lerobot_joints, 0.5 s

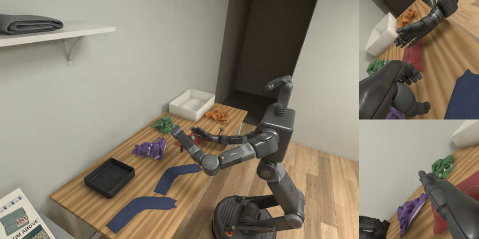R joints 16 14 -48 101 -55 -34 158, 515 30 128, 60 80 -4, 80 -60 7, 30, tips 56 104 74, 27 143 97, 4 153 102, -18 145 97, -40 123 85. L joints 63 41 -52 76 96 -83 -59, 521 208 132, 0 0 -100, -8 100 0, 54, tips 15 -12 124, 21 -81 125, 4 -82 125, -13 -82 122, -28 -84 110. Torso joints 309. Base. Camera 20 1278 1052, 39 -77 -50, -88 -48 5
{"right_j1.pos": 16.4, "right_j2.pos": 14.3, "right_j3.pos": -47.6, "right_j4.pos": 100.9, "right_j5.pos": -55.2, "right_j6.pos": -34.3, "right_j7.pos": 158.5, "right_grip.pos": 31, "right_thumb_x.pos": 56.0, "right_thumb_y.pos": 103.6, "right_thumb_z.pos": 74.2, "right_index_x.pos": 26.7, "right_index_y.pos": 143.5, "right_index_z.pos": 97.0, "right_middle_x.pos": 4.2, "right_middle_y.pos": 153.4, "right_middle_z.pos": 102.4, "right_ring_x.pos": -18.0, "right_ring_y.pos": 144.6, "right_ring_z.pos": 97.1, "right_little_x.pos": -40.1, "right_little_y.pos": 123.0, "right_little_z.pos": 85.4, "left_j1.pos": 62.9, "left_j2.pos": 40.7, "left_j3.pos": -51.5, "left_j4.pos": 76.4, "left_j5.pos": 95.9, "left_j6.pos": -82.5, "left_j7.pos": -58.5, "left_grip.pos": 57, "left_thumb_x.pos": 14.5, "left_thumb_y.pos": -12.0, "left_thumb_z.pos": 124.4, "left_index_x.pos": 21.4, "left_index_y.pos": -81.2, "left_index_z.pos": 125.2, "left_middle_x.pos": 3.9, "left_middle_y.pos": -81.7, "left_middle_z.pos": 125.3, "left_ring_x.pos": -12.6, "left_ring_y.pos": -82.1, "left_ring_z.pos": 121.8, "left_little_x.pos": -27.6, "left_little_y.pos": -84.4, "left_little_z.pos": 109.6, "t1.pos": 308.9, "forward.pos": 0.0, "left.pos": 0.0, "turn_left.pos": 0.0}

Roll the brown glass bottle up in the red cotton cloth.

{"right_j1.pos": 14.5, "right_j2.pos": 11.8, "right_j3.pos": -44.6, "right_j4.pos": 98.7, "right_j5.pos": -59.8, "right_j6.pos": -30.5, "right_j7.pos": 163.6, "right_grip.pos": 31, "right_thumb_x.pos": 55.9, "right_thumb_y.pos": 103.7, "right_thumb_z.pos": 74.2, "right_index_x.pos": 26.7, "right_index_y.pos": 143.4, "right_index_z.pos": 97.1, "right_middle_x.pos": 4.2, "right_middle_y.pos": 153.4, "right_middle_z.pos": 102.3, "right_ring_x.pos": -17.1, "right_ring_y.pos": 144.3, "right_ring_z.pos": 97.9, "right_little_x.pos": -40.1, "right_little_y.pos": 122.2, "right_little_z.pos": 85.1, "left_j1.pos": 62.9, "left_j2.pos": 40.7, "left_j3.pos": -51.5, "left_j4.pos": 76.4, "left_j5.pos": 95.9, "left_j6.pos": -82.5, "left_j7.pos": -58.5, "left_grip.pos": 57, "left_thumb_x.pos": 14.6, "left_thumb_y.pos": -11.7, "left_thumb_z.pos": 124.4, "left_index_x.pos": 21.4, "left_index_y.pos": -80.9, "left_index_z.pos": 125.2, "left_middle_x.pos": 3.9, "left_middle_y.pos": -81.6, "left_middle_z.pos": 125.3, "left_ring_x.pos": -12.5, "left_ring_y.pos": -81.8, "left_ring_z.pos": 121.8, "left_little_x.pos": -27.4, "left_little_y.pos": -83.8, "left_little_z.pos": 109.6, "t1.pos": 308.9, "forward.pos": -0.1, "left.pos": -0.1, "turn_left.pos": 0.0}
